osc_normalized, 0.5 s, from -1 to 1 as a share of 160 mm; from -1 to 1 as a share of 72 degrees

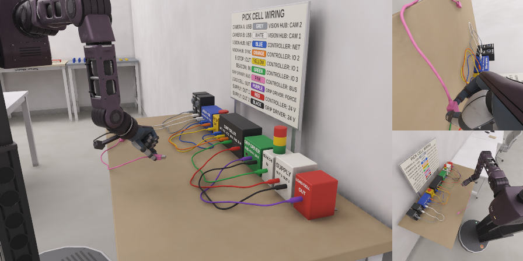R 211 -507 65, 42 -42 -81, 71 70 0, 5, tips 13 28 104, 13 52 106, 6 38 52, -8 36 47, -18 35 43. Base. Camera -296 -1241 417, 65 70 -30, 73 -68 -2

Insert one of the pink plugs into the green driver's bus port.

[-0.002, -0.009, -0.003, 0.000, 0.000, 0.000, 1.00, 0.000, 0.000, 0.000, 0.000, 0.000, 0.000, 0.000, 0.000, 0.000, 0.000, 0.000, 0.000, 0.000, 0.000, 0.000, -0.029, -0.685, 0.142]
